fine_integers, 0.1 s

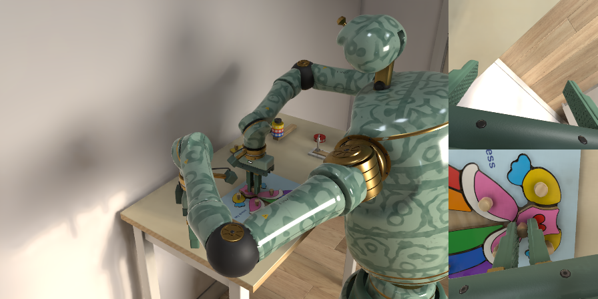R 459 21 41, 1 0 -100, 100 -7 1, 13. L 442 343 126, 0 1 -100, -47 88 1, 110. Base. Camera -79 1041 826, 46 -74 -49, -85 -52 -3
45871,2143,4053,22953,21398,72,1279,44220,34273,12572,7533,-30496,-118,11000,0,0,0

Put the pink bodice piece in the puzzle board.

45923,2157,3846,22918,21440,69,922,44233,34269,12557,7534,-30493,-121,11000,-1,4,1
